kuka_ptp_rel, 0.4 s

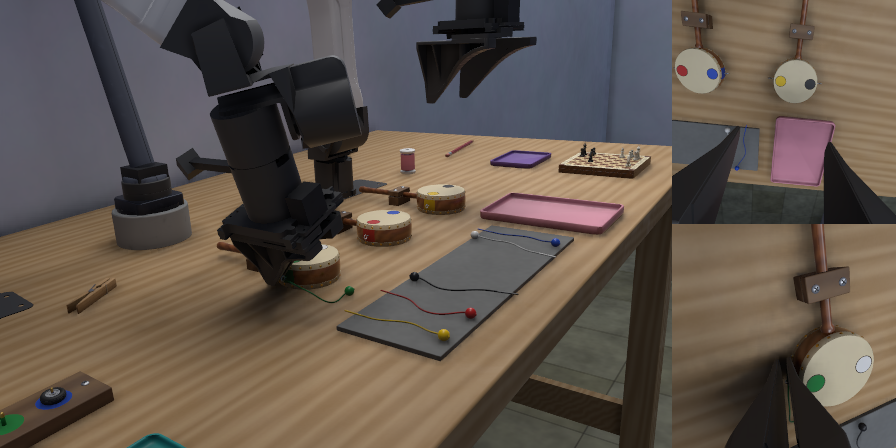R joints 41 18 110 41 76 37, 270 -25 18, -3 31 -95, -9 95 31, 7. L joints -3 -2 96 87 89 -3, 274 308 169, -1 -2 -100, 1 100 -2, 75. Camera 742 -414 256, -66 69 -30, 73 68 -6

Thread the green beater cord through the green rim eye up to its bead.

R: PTP_REL {A1 0.12, A2 0.12, A3 -0.02, A4 0.04, A5 -0.31, A6 0.16}
R: GRIP(0.0)
